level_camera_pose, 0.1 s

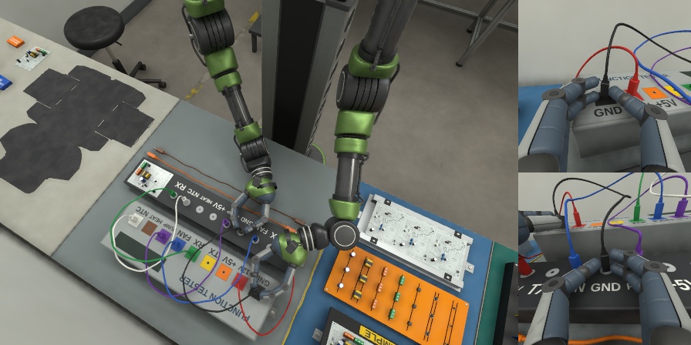R -51 743 180, -43 8 -90, -90 0 43, 13, tips 0 -14 143, 12 16 147, -12 15 147. L -5 693 23, -65 9 -76, -76 5 65, 13, tips 0 14 144, 12 -16 147, -12 -15 146. Base. Camera 796, -1 91 42, 100 1 0
R487686295457508410410500543013t500500500i500500500m500500500 L499673256435509424424505565013t500500500i500500500m500500500 B500500500

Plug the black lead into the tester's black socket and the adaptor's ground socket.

R490684301457508410410501543014t500501500i500501500m500503500 L503671261436509424424505565014i500499500m500498500
